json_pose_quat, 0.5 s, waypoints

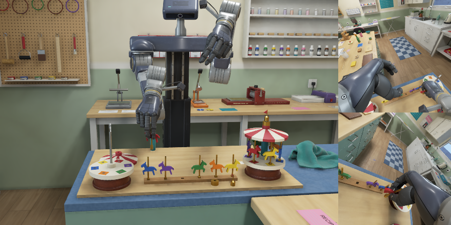R 646 -180 170, 5 -5 -100, 97 -25 6, 3, tips 15 38 124, 24 55 126, 6 56 125, -10 41 57, -22 41 51. L 666 -5 434, 0 -50 -87, -100 0 0, 47, tips 15 -16 125, 24 -78 125, 7 -78 125, -10 -41 66, -21 -39 60. Base. Camera 1675 -220 470, -97 10 -21, 10 100 1
{"right": {"position": [0.646, -0.180, 0.170], "rotation": [0.033, 0.792, 0.610, 0.005], "gripper": 0.003, "thumb": [0.015, 0.038, 0.124], "index": [0.024, 0.055, 0.126], "middle": [0.006, 0.056, 0.125], "ring": [-0.010, 0.041, 0.057], "little": [-0.022, 0.041, 0.051]}, "left": {"position": [0.666, -0.005, 0.434], "rotation": [0.183, 0.685, -0.681, 0.183], "gripper": 0.047, "thumb": [0.015, -0.016, 0.125], "index": [0.024, -0.078, 0.125], "middle": [0.007, -0.078, 0.125], "ring": [-0.010, -0.041, 0.066], "little": [-0.021, -0.039, 0.060]}, "base": [0.000, 0.000, 0.000]}

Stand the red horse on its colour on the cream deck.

{"right": {"position": [0.636, -0.285, 0.150], "rotation": [0.033, 0.825, 0.565, 0.001], "gripper": 0.000, "thumb": [0.017, 0.058, 0.116], "index": [0.022, 0.045, 0.122], "middle": [0.005, 0.048, 0.121], "ring": [-0.010, 0.042, 0.056], "little": [-0.022, 0.042, 0.050]}, "left": {"index": [0.024, -0.078, 0.126], "ring": [-0.010, -0.040, 0.066]}}
